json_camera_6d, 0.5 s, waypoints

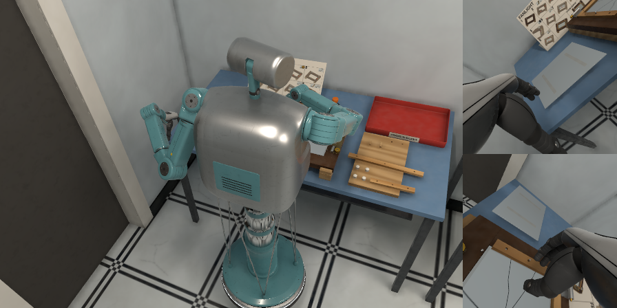R 234 -170 1874, 10 69 71, -79 -39 48, 37, tips 15 21 125, 21 73 125, 4 73 125. L -273 -113 1826, 9 69 72, -42 68 -60, 96, tips 15 12 123, 21 -106 124, 4 -106 125. Base. Camera 1401, -9 -69 -72
{"right": {"position": [0.234, -0.170, 1.874], "rotation": [-0.612, 0.606, -0.509, -0.785, -0.388, 0.483], "gripper": 0.037, "thumb": [0.015, 0.021, 0.125], "index": [0.021, 0.073, 0.125], "middle": [0.004, 0.073, 0.125]}, "left": {"position": [-0.273, -0.113, 1.826], "rotation": [0.901, 0.249, -0.356, -0.424, 0.678, -0.600], "gripper": 0.096, "thumb": [0.015, 0.012, 0.123], "index": [0.021, -0.106, 0.124], "middle": [0.004, -0.106, 0.125]}, "base": [0.000, 0.000, 0.000]}

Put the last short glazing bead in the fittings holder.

{"right": {"position": [0.198, -0.154, 1.938], "rotation": [-0.420, 0.683, -0.598, -0.903, -0.245, 0.353], "gripper": 0.037, "thumb": [0.015, 0.021, 0.125], "index": [0.021, 0.073, 0.125], "middle": [0.004, 0.072, 0.125]}, "left": {"position": [-0.273, -0.113, 1.826], "rotation": [0.901, 0.248, -0.357, -0.424, 0.679, -0.599], "gripper": 0.096, "thumb": [0.015, 0.012, 0.123], "index": [0.021, -0.106, 0.124], "middle": [0.004, -0.106, 0.125]}, "base": [0.000, 0.000, 0.000]}
